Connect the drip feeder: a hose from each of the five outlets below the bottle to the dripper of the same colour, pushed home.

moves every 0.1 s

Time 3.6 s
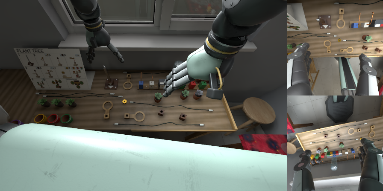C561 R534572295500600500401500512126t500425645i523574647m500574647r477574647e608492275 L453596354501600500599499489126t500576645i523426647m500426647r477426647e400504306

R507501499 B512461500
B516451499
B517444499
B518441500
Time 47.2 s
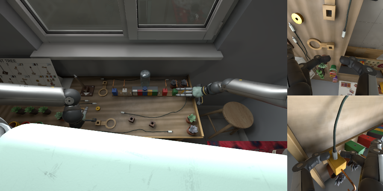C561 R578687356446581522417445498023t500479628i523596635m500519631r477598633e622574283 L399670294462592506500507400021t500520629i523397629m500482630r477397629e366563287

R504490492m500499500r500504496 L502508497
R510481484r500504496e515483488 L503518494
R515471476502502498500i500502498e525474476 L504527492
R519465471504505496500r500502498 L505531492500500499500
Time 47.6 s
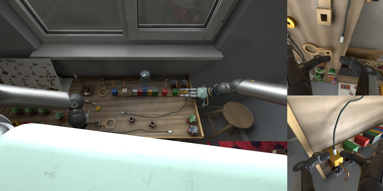C561 R583678348448582525415447500022t500479629i523603629m500519631r477599633e629566277 L400680292462592506500506400021t500520629i523397629m500482630r477397629e368567289

R527467469507511493500 L504528493
R534473470511517489500 L502520495e504513498
R537476470512520486500t500501500 L501511497e502509496
R538476469512520485500r500505495 Le500503497
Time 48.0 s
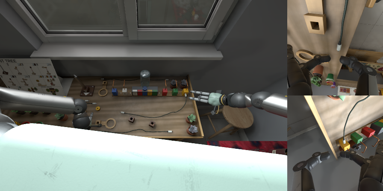C561 R598667336472583549409461515021t500479629i523603629m500519631r477597634e641558251 L400688291462592506500506400021t500520629i523397629m500482630r477397629e370573290

R538478470512519485500 L500500500
R538479471511518484500
R537479472510517483500
R535480473509515484500
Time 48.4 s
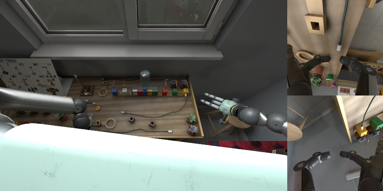C561 R613658326502577563409476533021t500480629i523603629m500519631r477598633e644554228 L401687291463593506500507400021t500520629i523397629m500482630r477397629e369573289

R529483477507512486500
R521488483505509490500
R511494491503505495500
R503498497
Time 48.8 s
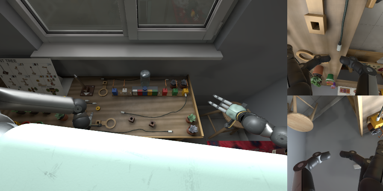C561 R623653318522571567411486544021t500480629i523603629m500519631r477598633e643553219 L401687291463593506500507400021t500520629i523397629m500482630r477397629e369573290

R500499500
hold
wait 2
R499499499 L499500499
R498499499
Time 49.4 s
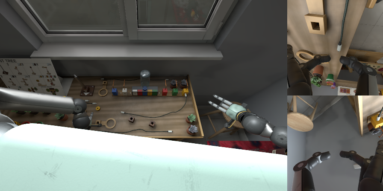C561 R623653318523570567411486544021t500480629i523603629m500519631r477598633e643553219 L400687291463593506500507400021t500520629i523397629m500482630r477397629e369573289

L499500499
hold
hold
hold
L499506497500497500500
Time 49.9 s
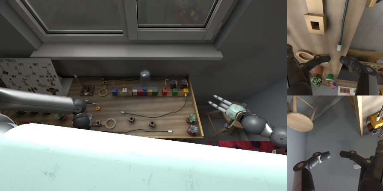C561 R623653318523570567411486544021t500480629i523603629m500519631r477598633e643553219 L400688291463593506500507400021t500520629i523397629m500482630r477397629e369573289

L499512494499494500500
L500515494499493500500
L500517494500493500500
L500516496500495500500
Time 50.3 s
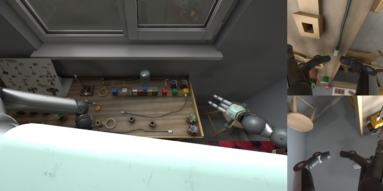C561 R623653318523570567411486544021t500480629i523603629m500519631r477598633e643553219 L400694289462592502509506401021t500520629i523397629m500482630r477397629e372577290

L500513498
L500510499
L500507499
L500503499
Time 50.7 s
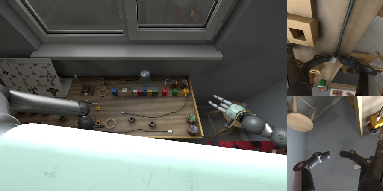C561 R623653318523570567411486544021t500480629i523603629m500519631r477598633e643553219 L400698289462592501511505401020t500520628i523397629m500482630r477397629e373580291

hold
Lt500501501
hold
Lt500500501m500502500
Lt500496501m500505500
hold
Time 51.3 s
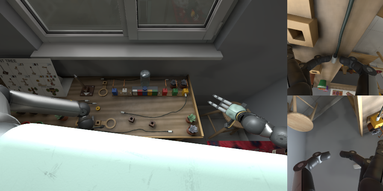C561 R623653318523570567411486544021t500480629i523603629m500519631r477598633e643553219 L400699289462593501511505401018t500519628i523397629m500483630r477397629e373579291

Lm500505500
Lt500497501m500505500
Lt500497501m500505500
Lm500505500
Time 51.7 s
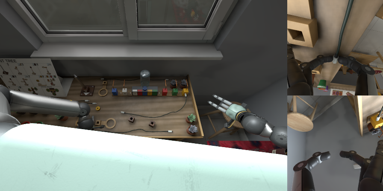C561 R623653319523570567411486544021t500480629i523603629m500519631r477598633e643553220 L400699289462593501511505401010t500516628i523397629m500488631r477397629e373580291

L499502501t500498499i500501501m500505497r500501501
L499503501t500491494i500505504m500516488r500504503
Lt500485489i500506505m500525479r500506505
Lt500483489m500527478r500506505
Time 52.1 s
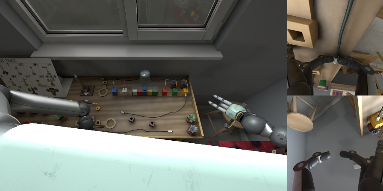C561 R623653319523570567411486544021t500480629i523603629m500519631r477598633e643553220 L400699289462593501511505401007t500514627i523398629m500490630r477399631e373580291

L499503500t500483489i500506505m500528478r500506505
Lt500483489i500506505r500506505
Lr500507505
Li500506505r500507504
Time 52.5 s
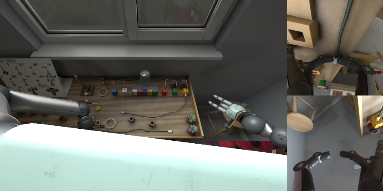C561 R623653319522570567411486544021t500480629i523603629m500519631r477598633e643553220 L400699289462593502511506401006t500514627i523399630m500490630r477407637e373580291

Lr500507504
Lr500507504
Lr500507504
Lr500507504
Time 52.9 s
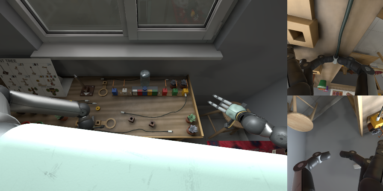C561 R623653319522570567411486544021t500480629i523603629m500519631r477598633e643553220 L400699289462593502511506401006t500514627i523399630m500490630r477415642e373580291

L499498500500500500500i500506505r500507503
L499489500
L498479499i500506505m500528476
L501466501500501500500t500485491i500506505m500525481r500502501
